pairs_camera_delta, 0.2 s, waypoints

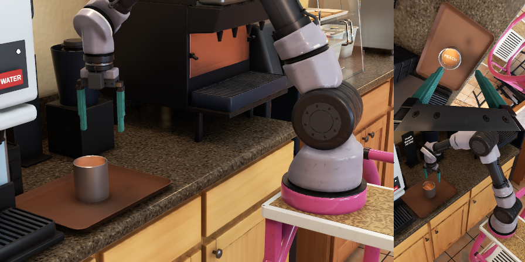R -223 -13 1550, 0 95 30, 99 4 -15, 80. Camera 642, 0 -95 -30

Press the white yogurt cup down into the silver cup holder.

position x=+4 y=-2 z=-2 rotation rx=-0.1 ry=+0.0 rz=-0.2
